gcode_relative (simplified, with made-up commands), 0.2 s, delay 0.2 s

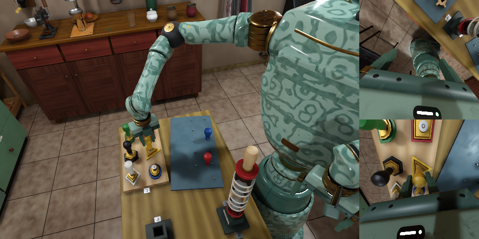R 449 -431 99, -1 0 -100, -98 18 1, 33. L 282 157 220, 4 0 -100, 0 -100 0, 110. Base. Camera 687 140 810, -42 -58 -70, -78 63 -6

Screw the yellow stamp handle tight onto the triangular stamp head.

T1 G91 G1 X0.0 Y0.0 Z0.0 A0.0 B0.0 C0.0 S49.9
